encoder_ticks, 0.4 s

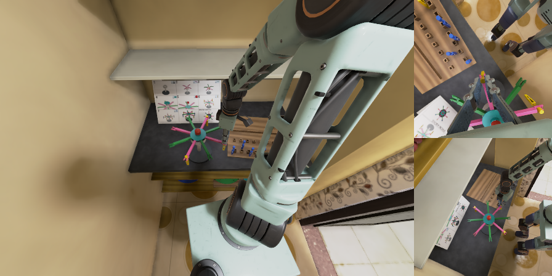R joints 39 15 32 131 -13 37 -55, 374 -60 201, 0 0 -100, -84 54 0, 13. Torso joints 424. Camera -7 118 752, 59 -13 -80, -22 -98 0
2489,2215,2407,3536,1904,2471,1423,13,424

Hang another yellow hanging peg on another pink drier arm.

2477,2229,2402,3535,1893,2459,1439,9,424
